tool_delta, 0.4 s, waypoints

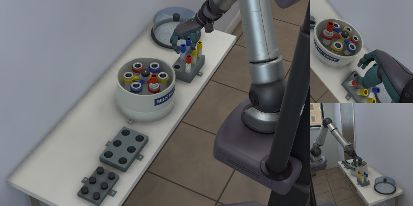R 105 1191 1473, 0 100 -1, -99 0 15, 28, tips 15 25 125, 24 68 125, 6 69 125, -10 40 66, -22 39 59. Base. Camera 1365, 0 71 71, 100 0 0

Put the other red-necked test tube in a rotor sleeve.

R468483528500500506501t501500500i500500500r500500500l500500500 B500500500
